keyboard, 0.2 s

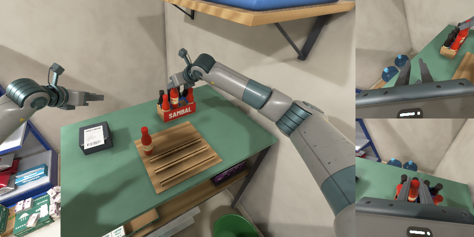R -26 415 699, -44 65 62, 82 0 58, 25. L -340 396 573, 22 57 79, 96 -1 -27, 27. Base. Head -5 42. Camera 1462, 0 67 74, 100 0 0

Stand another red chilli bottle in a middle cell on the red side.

R> f22 w1 x25
